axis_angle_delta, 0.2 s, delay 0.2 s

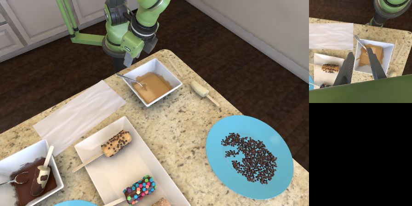R 245 107 164, -12 -30 -94, -93 38 0, 37. Camera 673 228 608, -54 -6 -84, -13 99 2

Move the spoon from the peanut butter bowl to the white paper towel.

position: -1.2 -3.7 -4.6; rotation: -0.25 0.05 0.97 21.9; gripper: 3.0
